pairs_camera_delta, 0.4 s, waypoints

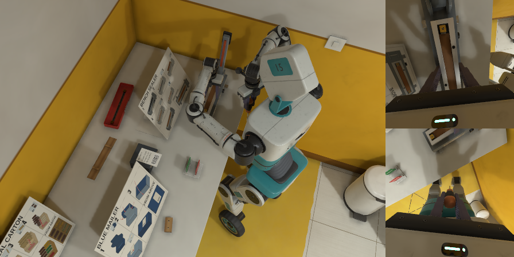R 279 -116 1798, 6 52 85, 81 -52 26, 29. L 107 -196 2078, 7 53 85, 94 25 -23, 57. Base. Camera 1788, 4 -50 -87

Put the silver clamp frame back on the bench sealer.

R: position x=+0 y=+0 z=+0 grip=-28 | L: position x=+1 y=+3 z=+4 rotation rx=+2.2 ry=-5.3 rz=+3.2 grip=-10 | base forward=+0 left=+0 turn_left=+0.0
